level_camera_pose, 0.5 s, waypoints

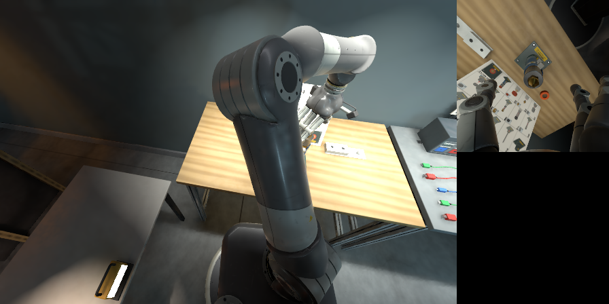R 324 526 488, 0 100 0, -83 0 -55, 151, tips 0 -86 178, 30 124 157, 0 88 179, -30 124 157. Base. Head 4 55. Camera 1605, 0 82 58, 100 0 0
R581632372500600500417500445151t500500500i500500500m500500500r500500500 B500500500 E500500

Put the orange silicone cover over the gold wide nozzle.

R580629373500600500420500440136t500505498m500490500r500500501
